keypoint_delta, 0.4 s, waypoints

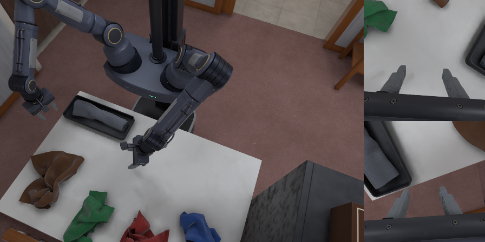R -541 1019 572, 2 100 3, -63 4 -78, 53. L -165 1036 372, -49 87 -2, -11 -4 99, 67. Base. Camera 1940, 4 88 47, 100 -5 0

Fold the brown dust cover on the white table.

R471502431504502475487496505 L359482536531523448582518497 B500500500
